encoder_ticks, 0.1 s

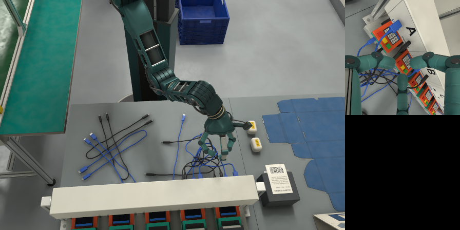R joints -55 38 97 23 -101 86, 420 480 216, 58 32 -75, 73 -60 32, 27, tips 0 -22 137, 19 11 136, -19 11 137. Torso joints 646. Base. Camera 838 427 1086, -50 -15 -85, -35 94 4
1425,2475,3157,2310,896,3030,27,0,-22,137,19,11,136,-19,11,137,646,0,0,2048

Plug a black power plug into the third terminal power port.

1431,2405,3261,2299,898,2941,27,0,-22,137,19,11,136,-19,11,137,646,0,0,2048
